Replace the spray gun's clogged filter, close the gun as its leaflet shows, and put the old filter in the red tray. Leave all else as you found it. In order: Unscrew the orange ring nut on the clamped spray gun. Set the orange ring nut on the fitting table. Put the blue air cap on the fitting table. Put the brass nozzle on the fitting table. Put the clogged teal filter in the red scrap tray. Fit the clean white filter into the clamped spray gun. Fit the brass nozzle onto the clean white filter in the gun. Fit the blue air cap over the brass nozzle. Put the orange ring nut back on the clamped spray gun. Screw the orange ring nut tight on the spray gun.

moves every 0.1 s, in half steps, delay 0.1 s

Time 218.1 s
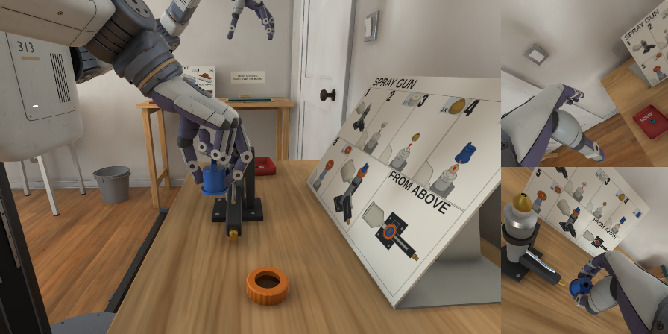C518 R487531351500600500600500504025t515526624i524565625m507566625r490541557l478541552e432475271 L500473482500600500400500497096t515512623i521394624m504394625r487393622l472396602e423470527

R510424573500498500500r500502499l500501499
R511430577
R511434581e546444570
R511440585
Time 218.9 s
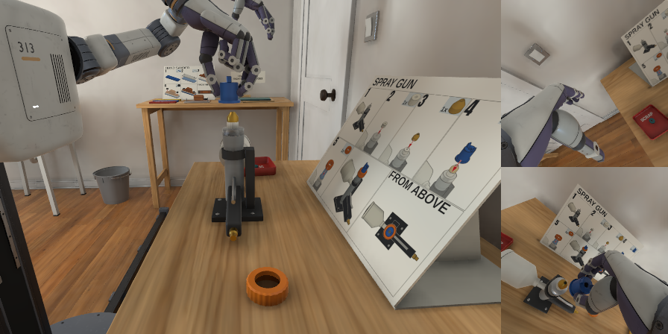C518 R491505383500600500600500505025t515526624i524565625m507566625r490543556l478542551e452455299 L500473482500600500400500497096t515512623i521394624m504394625r487393622l472396602e423470527

R503520510
hold
R500502500502500500500
hold
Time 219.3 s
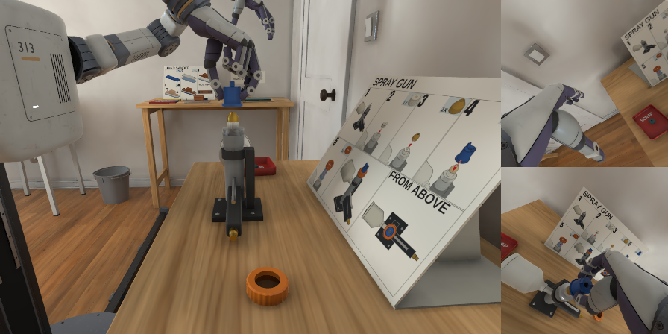C518 R491507387500600500600500505025t515526624i524565625m507566625r490543556l478542551e455456303 L500473482500600500400500497096t515512623i521394624m504394625r487393622l472396602e423470527

hold
R500512500500502500500
R500522500500504500500e505502510
R500528502e505502508
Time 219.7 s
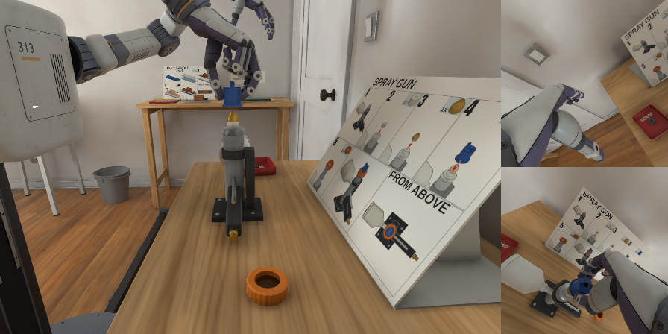C518 R491508387500600500600500505025t515526624i524565625m507566625r490543556l478542551e455456303 L500473482500600500400500497096t515512623i521394624m504394625r487393622l472396602e423470527

R500526502
R500526500
R500524500
R500522500
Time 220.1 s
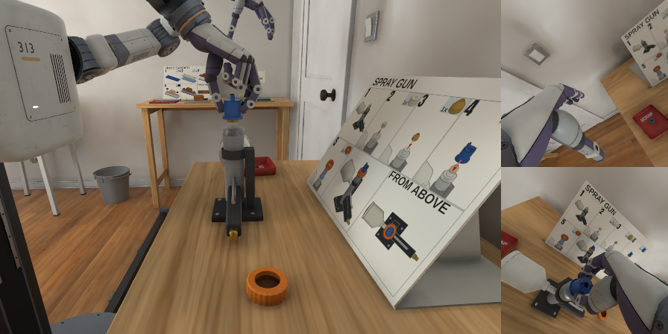C518 R491513388500600500600500504025t515526624i524565625m507566625r490543556l478542551e456457303 L500473482500600500400500497096t515512623i521394624m504394625r487393622l472396602e423470527

R500518500
R500510500
hold
hold
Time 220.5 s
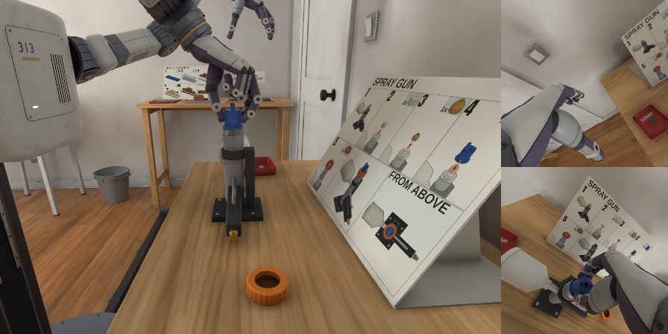C518 R491518387500600500600500504025t515526624i524565625m507566625r490543556l478542551e457459303 L500473482500600500400500497096t515512623i521394624m504394625r487393622l472396602e423470527

Rt501507499i500497499m500496499
Rt499500500i500499500m500499500
Rt500498500i500502500m500502500
Rt500496500i500504500m500505500
Rt500490500i500513500m500512500r500499502l500499501
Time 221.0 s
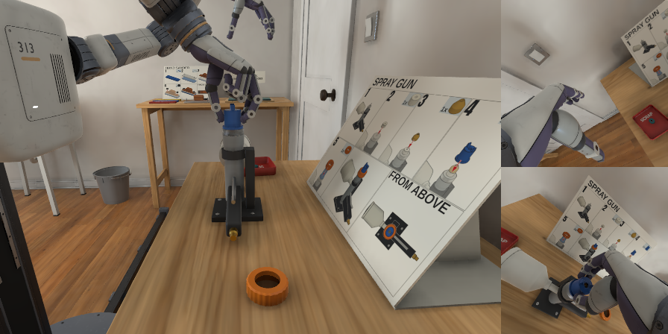C518 R491518387500600500600500504028t514524624i524566626m507567626r490543556l478542551e457459303 L500473482500600500400500497096t515512623i521394624m504394625r487393622l472396602e423470527

R500502500t501480500i500521500m500520500r500497503l501497503
Rt500485500m500516500r500498506l500499504
Ri500510500r500499504l501498505
Rr500500503l501499506
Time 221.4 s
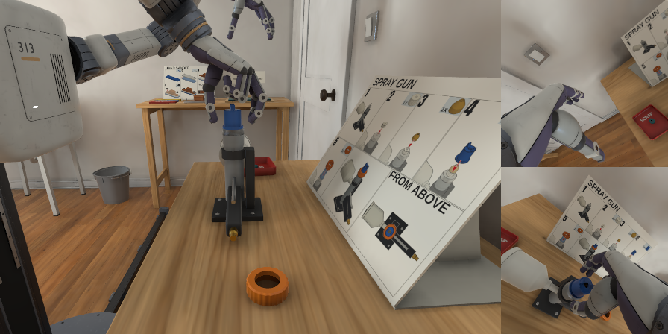C518 R491518387500600500600500504062t515508625i524585626m507585626r490540559l478540553e457459303 L500473482500600500400500497096t515512623i521394624m504394625r487393622l472396602e423470527

Rr500500502l501499504
R500490500r500500502
R500472500r500500502l500500501
R500454498r500500502l500500501
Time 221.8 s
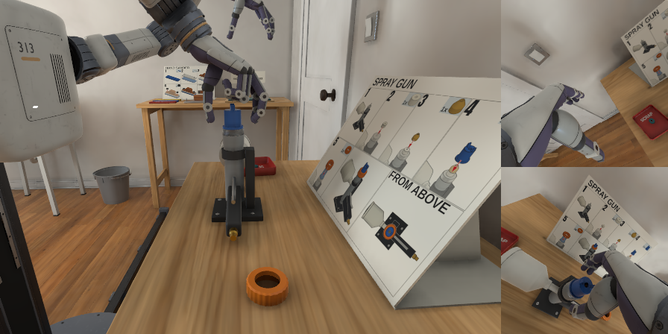C518 R491517387500600500600500504067t515506624i524588626m507587626r490541563l479539558e457459303 L500473482500600500400500497096t515512623i521394624m504394625r487393622l472396602e423470527

R500444498r500500502
R503452484r500500502
R509472461e475492470
R515498437
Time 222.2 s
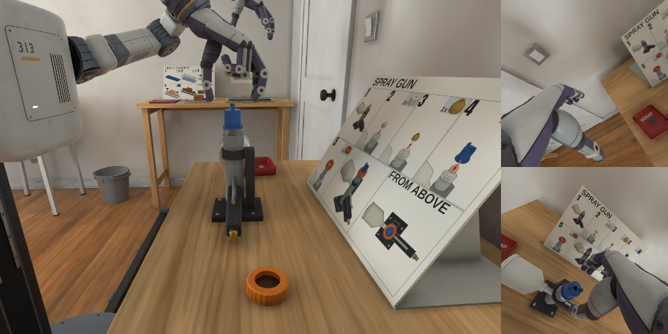C518 R491507386500600500600500504067t515506624i524588626m507587626r490540565l479539559e454456302 L500473482500600500400500497096t515512623i521394624m504394625r487393622l472396602e423470527

R519522414
R520538402
R522548402e454546428
R520554406e450546434
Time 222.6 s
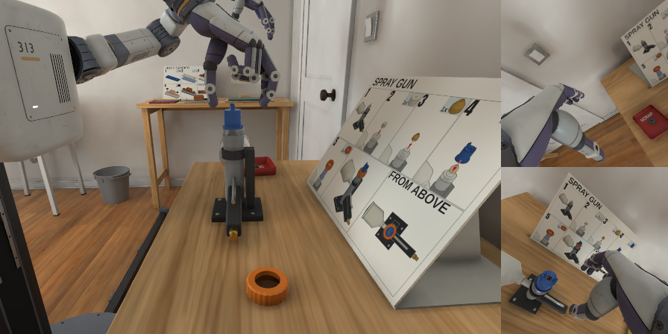C518 R495510369500600501600500504067t515506624i524588626m507587626r490540566l479539559e447462288 L500473482500600500400500497096t515512623i521394624m504394625r487393622l472396602e423470527

R518558410e451548442
R518564412e451550448
R518570412e450548452
R517574418
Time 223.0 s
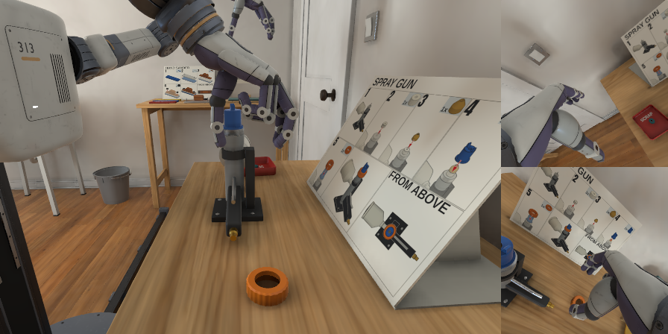C518 R500523350500600500600500504067t515506624i524588626m507587626r490540566l479539559e436472274 L500473482500600500400500497096t515512623i521394624m504394625r487393622l472396602e423470527

R515578422
R514582435
R511588447
R507580467
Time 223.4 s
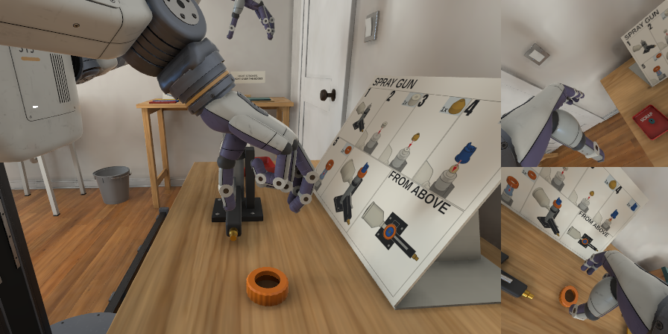C518 R503537335500600500600500504067t515506624i524588626m507587626r490540566l479539559e427481267 L500473482500600500400500497096t515512623i521394624m504394625r487393622l472396602e423470527

R503564484
R502538496e506504503
hold
R500500502
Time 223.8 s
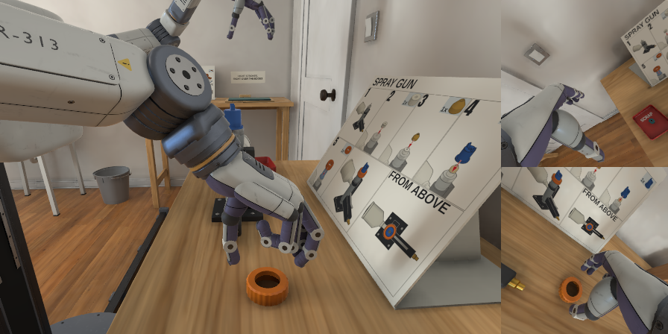C518 R504553329500600500600500504067t515506624i524588626m507587626r490540566l479539559e426486266 L500473482500600500400500497096t515512623i521394624m504394625r487393622l472396602e423470527

hold
hold
R500514500
R500528502
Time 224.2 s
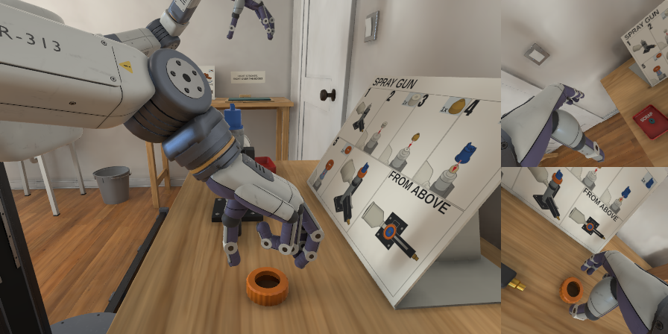C518 R504553329500600500600500504067t515506624i524588626m507587626r490540566l479539559e426485266 L500473482500600500400500497096t515512623i521394624m504394625r487393622l472396602e423470527

R500540502
R500542502
R500536502
R500524500
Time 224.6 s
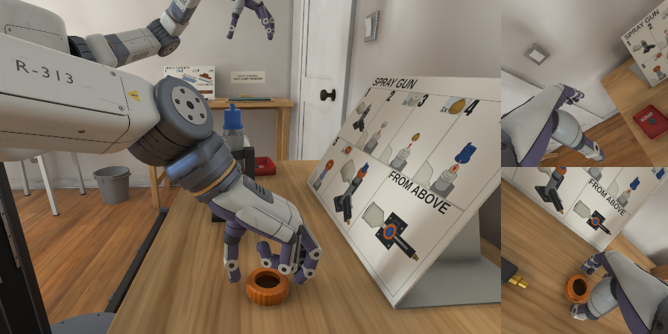C518 R504561329500600500600500504067t515506624i524588626m507587626r490540566l479539559e428488267 L500473482500600500400500497096t515512623i521394624m504394625r487393622l472396602e423470527

R500512500
hold
hold
hold
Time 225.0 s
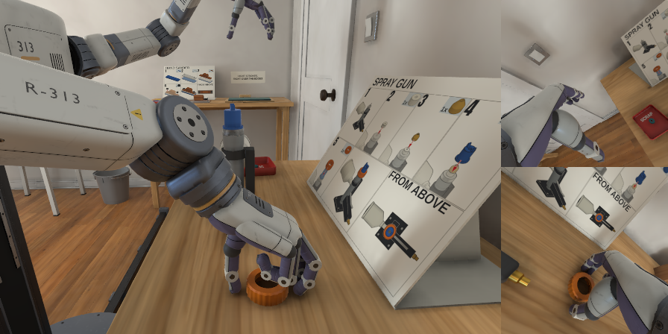C518 R504564329500600500600500504067t515506624i524588626m507588625r490540566l479539559e429489267 L500473482500600500400500497096t515512623i521394624m504394625r487393622l472396602e423470527

Rt500512500i500490500m500488500
hold
Rt500511500i500490500m500488500
Rt500501500i499500500m499500500
Rt501511498i499496499m500495498r500500499l500500499
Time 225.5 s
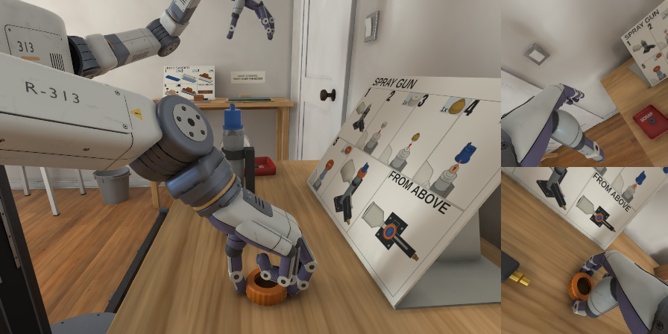C518 R504564329500600500600500504049t515514625i524578626m507579626r490540566l479539559e429489267 L500473482500600500400500497096t515512623i521394624m504394625r487393622l472396602e423470527

Rt502524495i499490498m499489497r500500497l501500497
Rt503533491i499484496m500484495
Rt502531492i499484497r500500497
R500498500t502533491i498481496m500481495r500500497l501501497
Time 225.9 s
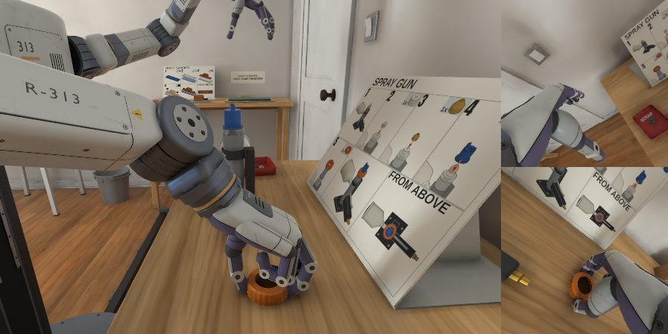C518 R504564329500600500600500504046t515517624i524578625m506578625r490540563l479539557e429489267 L500473482500600500400500497096t515512623i521394624m504394625r487393622l472396602e423470527

R500494500
R502484500r500500497
R500470500t503534490i498483497r500500497l500500498
R500454502
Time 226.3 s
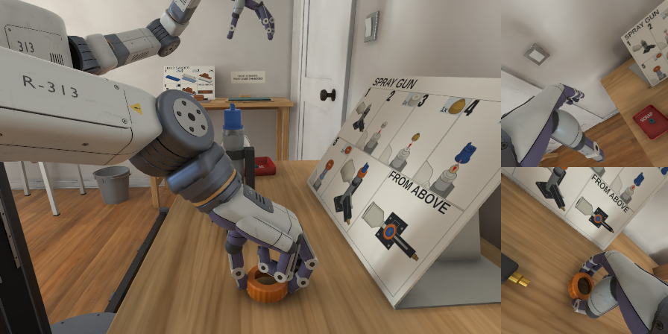C518 R504562329500600500600500504046t514516624i524576625m506577625r490540560l480540554e428489267 L500473482500600500400500497096t515512623i521394624m504394625r487393622l472396602e423470527

R499440506
R496426518r500501498l500501498e498470500
R493416535
R490412549
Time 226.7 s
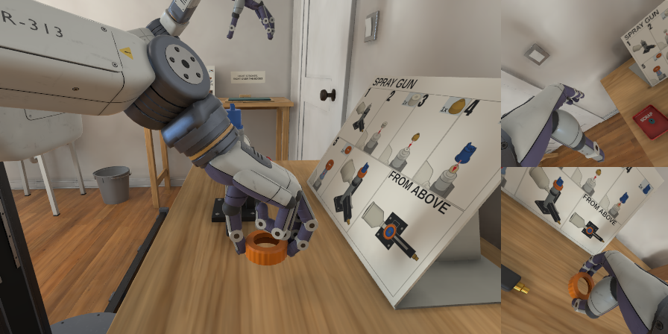C518 R504550331500600501600500504046t514517624i525577625m506578625r490540558l479540552e427485266 L500473482500600500400500497096t515512623i521394624m504394625r487393622l472396602e423470527

R489418557r499501499l500501499
R487420563
R486424567e537454533
R484426572r500502499
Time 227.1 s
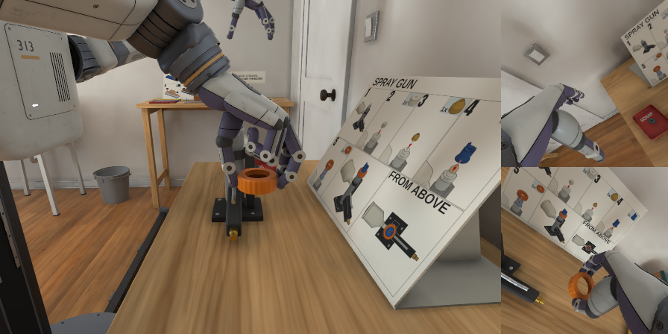C518 R501530344500600500600500504046t514517624i525577625m506578625r490542556l478541551e432478270 L500473482500600500400500497096t515512623i521394624m504394625r487393622l472396602e423470527

R484430574
R484432576
R485436578
R483440580e539446561
